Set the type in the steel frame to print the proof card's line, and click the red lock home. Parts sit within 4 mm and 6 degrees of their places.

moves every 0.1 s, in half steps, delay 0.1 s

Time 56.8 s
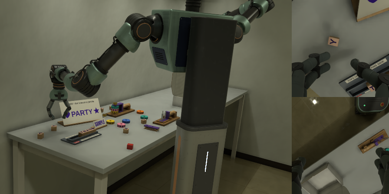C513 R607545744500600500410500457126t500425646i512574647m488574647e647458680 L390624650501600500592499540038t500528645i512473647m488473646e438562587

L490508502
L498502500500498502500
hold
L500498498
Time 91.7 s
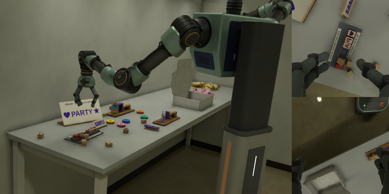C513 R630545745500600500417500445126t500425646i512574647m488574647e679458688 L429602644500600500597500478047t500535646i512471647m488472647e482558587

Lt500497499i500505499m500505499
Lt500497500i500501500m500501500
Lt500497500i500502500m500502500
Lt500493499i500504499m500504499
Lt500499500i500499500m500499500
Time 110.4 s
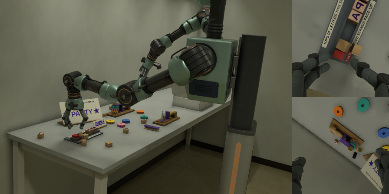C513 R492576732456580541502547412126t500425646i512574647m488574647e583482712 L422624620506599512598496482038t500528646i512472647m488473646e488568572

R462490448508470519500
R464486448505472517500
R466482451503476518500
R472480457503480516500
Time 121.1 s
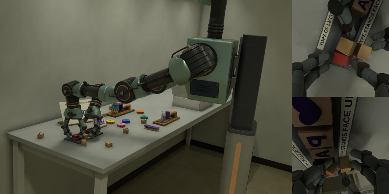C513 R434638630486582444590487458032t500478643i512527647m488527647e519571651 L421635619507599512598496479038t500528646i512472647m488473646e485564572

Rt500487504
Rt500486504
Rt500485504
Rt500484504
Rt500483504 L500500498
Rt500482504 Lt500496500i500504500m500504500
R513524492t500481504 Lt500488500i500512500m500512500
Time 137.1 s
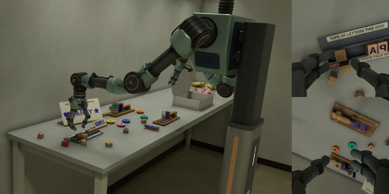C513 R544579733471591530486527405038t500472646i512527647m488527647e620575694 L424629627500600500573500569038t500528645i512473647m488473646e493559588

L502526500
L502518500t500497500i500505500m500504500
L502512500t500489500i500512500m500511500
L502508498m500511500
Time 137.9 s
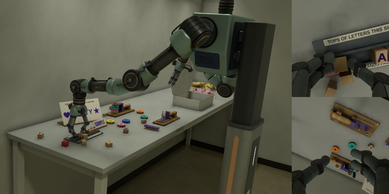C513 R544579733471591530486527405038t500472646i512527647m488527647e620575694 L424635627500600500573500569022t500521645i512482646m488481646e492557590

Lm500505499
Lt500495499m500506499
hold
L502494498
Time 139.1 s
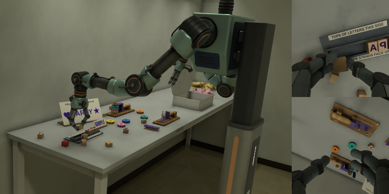C513 R544579734471591530486526405038t500472646i512527647m488527647e620575694 L425624623496600503575501567018t500519645i512486645m488481646e499566578

L532498423518512521500t500492498i500502500m500509497
L533498416519514523500t500491497m500510497
L533498416519514525500i500503500
L534500418519514525500t500491497m500511497
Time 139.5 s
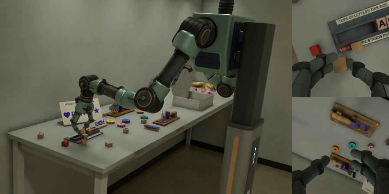C513 R544579733471591530486527405038t500472646i512527647m488527647e620575694 L431624606481597517580506560017t500518645i512486645m488481647e511572549

L534504420519512523500m500512496
L531512429518512521500t500492497i500501500m500511496
L524518445515510515500t500493498i500499500
L516528464508506511500t500494498m500510496
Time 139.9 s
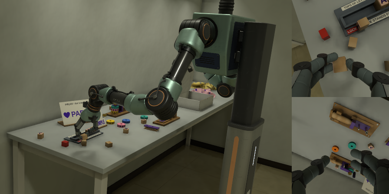C513 R544579733471591530486527405038t500472646i512527647m488527647e620575694 L438626591468589531584511554017t500518645i512487646m488481647e519562522

L507534484505502505500
L503538495i500498501m500510497
L502536498
L502530500
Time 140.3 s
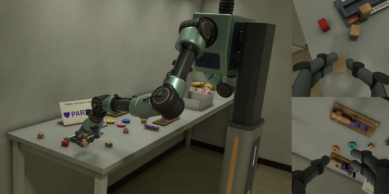C513 R544579733471591530486527405038t500472646i512527647m488527647e620575694 L438633588465587535584512553017t500518645i512487646m488481647e522564522

L502520500
L502512500
hold
L502500500
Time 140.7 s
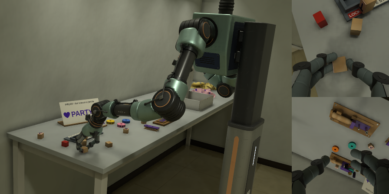C513 R544579733471591530486527405038t500472646i512527647m488527647e620575694 L439638588465587535584512553017t500518645i512486646m488481647e523566524

hold
hold
Lt500496499i500499500m500508498
Lt500499499i500499500m500503499
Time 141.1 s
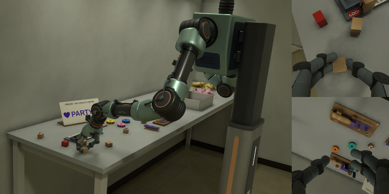C513 R544579733471591530486527405038t500472646i512527647m488527647e620575694 L439638588465587535584513553018t500518645i512486646m488481647e523566524

Lt500501500m500499500
L502500500t500502500i500497500m500498500
Lt500503500i500496500m500497500
Lt500504500i500494501m500496500
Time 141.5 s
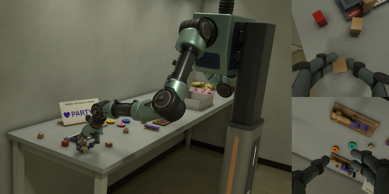C513 R544579733471591530486527405038t500472646i512527647m488527647e620575694 L439638588465587535584512553022t500521645i512485646m488479647e523566524

Lt500507500i500488501m500493500
L500498500i500490501m500495500
hold
hold
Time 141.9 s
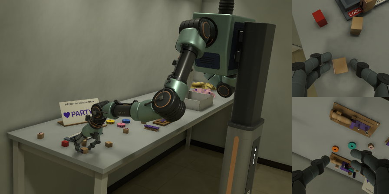C513 R544579733471591530486527405038t500472646i512527647m488527647e620575694 L439638588465587535584512553036t500527645i512474647m488473647e523566525

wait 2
L502496500
L502494498
L504492497
L507486495
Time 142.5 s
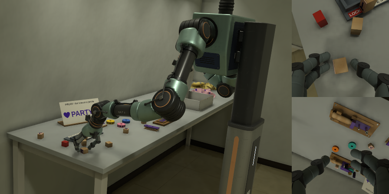C513 R544579733471591530486527405038t500472646i512527647m488527647e620575694 L439637588465587535584512553037t500528645i512473647m488473647e523565524

L509478492
L507472493
L504468497
L502466500500494498500
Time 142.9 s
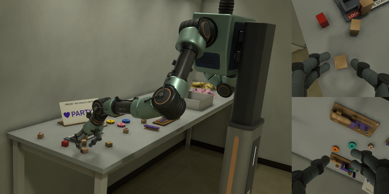C513 R544579733471591530486527405038t500472646i512527647m488527647e620575694 L440632587465587535584512553037t500528645i512473647m488473647e522562519

L500468500499482494500
L498472500499456484500
L496476503501430473500
L496482503500410465500
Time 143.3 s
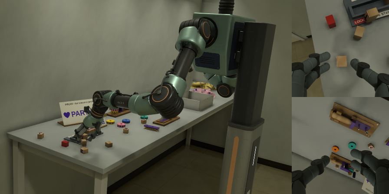C513 R544579733471591530486527405038t500472646i512527647m488527647e620575694 L439627586467591524566504575037t500528645i512473647m488473647e519562522

L494486501499400462500
L494492501499396462500
L494496499499398464500
L495498497500406465500
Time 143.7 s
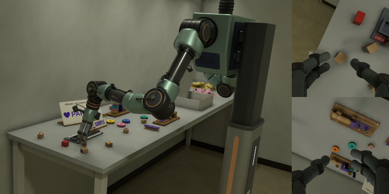C513 R544579733471591530486527405038t500472646i512527647m488527647e620575694 L438625586483598505497495600038t500528645i512473647m488473647e513568537

L495498497500416467500
L498498498500442478500
L500496500498468488500
L502498500499488496500
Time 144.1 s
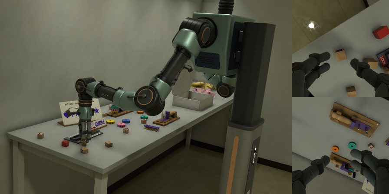C513 R544579733471591530486527405038t500472646i512527647m488527647e620575694 L437625586500600500453500588038t500528645i512473647m488473647e506568545

hold
L502498498500500500500
hold
hold
L502500500
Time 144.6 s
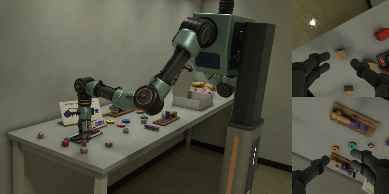C513 R544579733471591530486527405038t500472646i512527647m488527647e620575694 L437625586500600500452500588038t500528645i512473647m488473647e506568545

L502504500
L502510498
L502518498
L500526498500498500500
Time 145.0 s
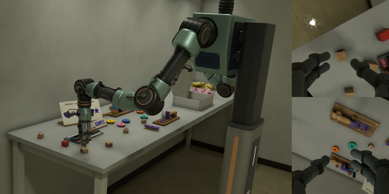C513 R544579733471591530486527405038t500472646i512527647m488527647e620575694 L437628586500600500452500588038t500528645i512473647m488473647e506568545

L500530498
L500532500
L502530500
L502526500
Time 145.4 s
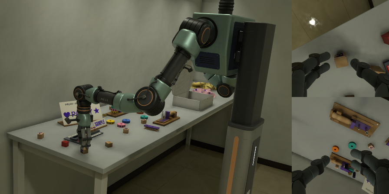C513 R544579733471591530486527405038t500472646i512527647m488527647e620575694 L437635586501600500452500587038t500528645i512473647m488473647e507569548

L502518500t500496500i500504500m500505500
L502512500t500489500i500511500m500512500
L502508500t500497499i500503499m500503499
L502504500t500499500i500502500m500503500
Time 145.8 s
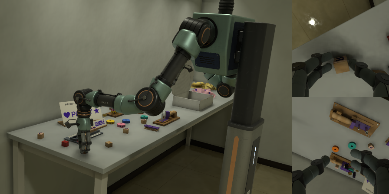C513 R544579733471591530486527405038t500472646i512527647m488527647e620575694 L437638586501600500452500587024t500521645i512480647m488480647e507570549

L500502500t500499500i500501500m500502500
Lt500494499i500505499m500506499
Lt500490498i500508498m500508498
Lt500501500i500501500m500501499
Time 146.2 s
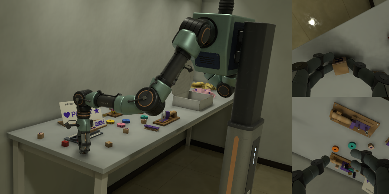C513 R544579733471591530486527405038t500472646i512527647m488527647e620575694 L437639586500600500452500587020t500519645i512483646m488481647e507570550

Lt500499500i500501500m500504499
Lt500495498i500502499m500508497
L504492499t500491497i500505498m500509497
L504486499500502502500t500491497
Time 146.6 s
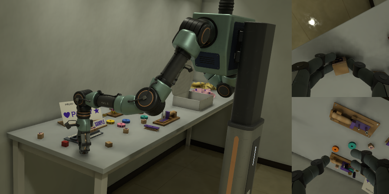C513 R544579733471591530486527405038t500472646i512527647m488527647e620575694 L437638586500600500452500587019t500519645i512486645m488481646e507570549

L502476500500508502500m500509497
L500468500500520500500m500510497
L500464502496544503500i500501500
L501468506494566509500
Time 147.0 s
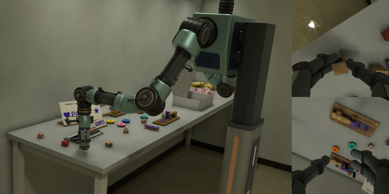C513 R544579733471591530486527405038t500472646i512527647m488527647e620575694 L437633586499600499467500594017t500518644i512488644m488480646e507569548

L505478507488570525500
L509486504483558540500
L515492503483534552500
L515492503486514557500
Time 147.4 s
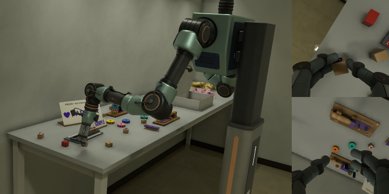C513 R544579733471591530486527405038t500472646i512527647m488527647e620575694 L437629587472596493506509599017t500518644i512489644m488480646e519574544

L514496501487504561500
L511498502487500561500
L511504502487498559500
L510510500486498557500
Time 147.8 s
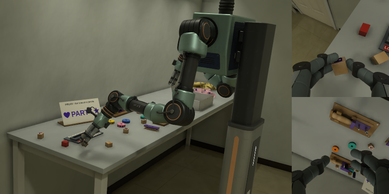C513 R544579733471591530486527405038t500472646i512527647m488527647e620575694 L439629587434574486501520598017t500518644i512489644m488480646e541579547

L510516500490500553500
L510520500490500547500
L508522499491500538500
L504522501495502525500
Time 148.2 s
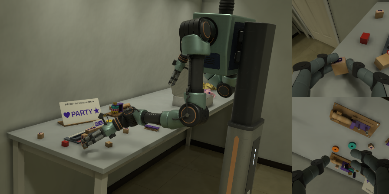C513 R544579733471591530486527405038t500472646i512527647m488527647e620575694 L440633587413546481493526596017t500518644i512489644m488480646e552580554

L502520500496502513500
L500516498499500506500
L500510498
hold
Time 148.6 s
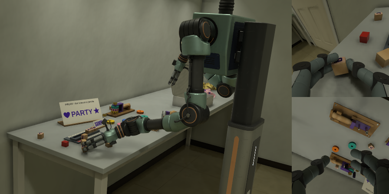C513 R544579733471591530486527405038t500472646i512527647m488527647e620575694 L440636588410540481492526596017t500518644i512489644m488480646e552580556

L502500498
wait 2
L502500498t500496499m500506499
Lt500499500m500501500
Lt500501500i500499500m500499500
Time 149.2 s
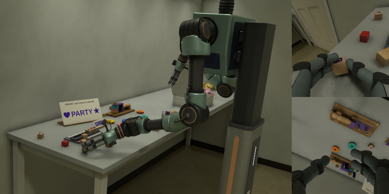C513 R544579733471591530486527405038t500472646i512527647m488527647e620575694 L440637588411541481492526596017t500518645i512489644m488480647e552581556

Lt500503500i500497500m500498499
Lt500504499i500495500m500497499
Lt500507500i500490501m500494500
Li500489502m500495500
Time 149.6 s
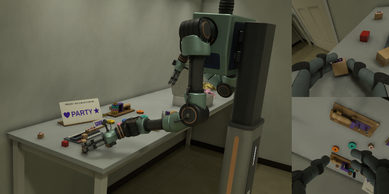C513 R544579733471591530486527405038t500472646i512527647m488527647e620575694 L440637588411541481492526596023t500522644i512485644m488477646e552580556

L502494500t500505501i500490502
L502482500
L502470498
L499460496496500499500
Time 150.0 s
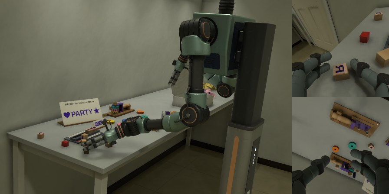C513 R544579733471591530486527405038t500472646i512527647m488527647e620575694 L441634588411541481492526596036t500527645i512475646m488473646e553580555

L495456493491502494500i500499500
L487468484475506484500
L481484477460510473500
L476492472450516461500
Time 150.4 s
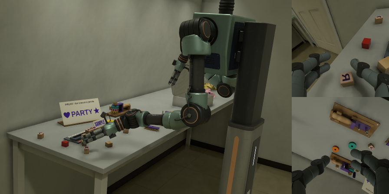C513 R544579733470591530486527405038t500472646i512527647m488527647e620575694 L439628585413545478497539592037t500528645i512474646m488473646e550580553

L476494470442524452500
L479494473441534446500
L482492479444540441500
L488492488447550437500
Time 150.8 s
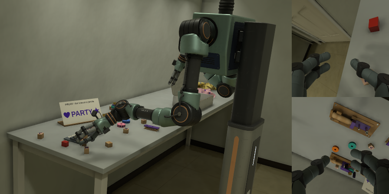C513 R544579733471591530486527405038t500472646i512527647m488527647e620575694 L434627580428563472532567567037t500528645i512474646m488473646e538579549

L493494493453560434500
L498494498459568432500
L501494504465576433500
L506494511473584434500
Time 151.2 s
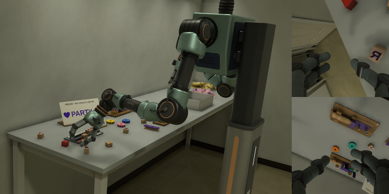C513 R544579733471591530486527405038t500472646i512527647m488527647e620575694 L433626579451584475583554518037t500528645i512474646m488473646e524576546

L509494517482592436500
L512494520491598443500
L514494522498604445500
L516494521504598455500
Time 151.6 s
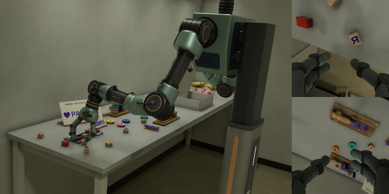C513 R544579733471591530486527405038t500472646i512527647m488527647e620575694 L435626583479597488587513452037t500528645i512474646m488473646e512571544

L514496520509586464500
L511496514510560476500
L507494507506534487500
L504494501503514495500
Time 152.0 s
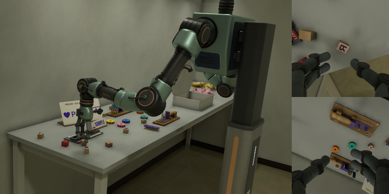C513 R544579733471591530486527405038t500472646i512527647m488527647e620575694 L438625587499600499551500414037t500528645i512474646m488473646e507568545

hold
L502498500
hold
hold
hold
